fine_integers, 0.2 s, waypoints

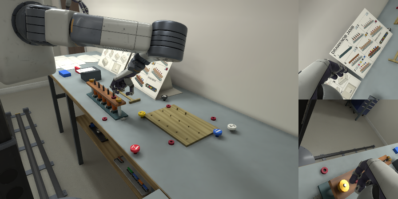R 378 -165 116, 0 1 -100, -39 92 1, 19, tips 17 23 106, 17 71 107, 6 43 74, -10 40 66, -22 39 60. L 510 377 432, 0 0 -100, -77 64 0, 96, tips 15 12 123, 21 -106 124, 4 -106 125, -13 -107 122, -28 -104 102. Base. Camera -201 -862 509, 67 61 -42, 68 -74 -1
37775,-16493,11602,-6278,30727,183,1945,1716,2286,10628,1688,7116,10746,570,4345,7444,-973,4015,6581,-2154,3917,5964,51049,37673,43207,-13270,28470,27,9600,1508,1201,12308,2107,-10567,12423,400,-10622,12529,-1251,-10687,12155,-2813,-10439,10221,0,0,0

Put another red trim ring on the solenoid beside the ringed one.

37622,-21991,10201,-5013,30985,144,1935,1684,2258,10647,1675,7125,10727,616,4332,7446,-976,4028,6569,-2090,3924,5899,51080,37700,43214,-13274,28472,34,9600,1508,1197,12309,2107,-10567,12423,400,-10621,12529,-1251,-10687,12155,-2813,-10439,10221,-2,1,0
